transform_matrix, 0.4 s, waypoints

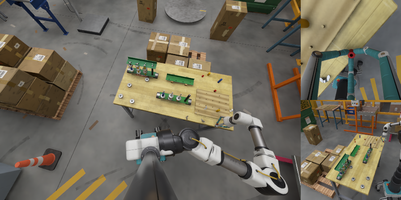R 106 -654 19, 0 0 -100, -97 22 0, 14, tips 0 -11 199, 12 7 199, -12 7 199. Base. Camera 37 -20 1048, 36 -4 -93, -13 -99 -1
matrix: -0.224 -0.975 0.004 0.106 -0.975 0.223 -0.003 -0.654 0.002 -0.005 -1.000 0.019; gripper: 0.014; thumb: 0.000 -0.011 0.199; index: 0.012 0.007 0.199; middle: -0.012 0.007 0.199
base: 0.000 0.000 0.000

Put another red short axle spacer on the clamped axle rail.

matrix: -0.223 -0.975 0.004 0.112 -0.975 0.223 -0.003 -0.647 0.002 -0.005 -1.000 0.043; gripper: 0.000; thumb: 0.000 0.000 0.195; index: -0.003 -0.002 0.192; middle: 0.006 -0.003 0.192
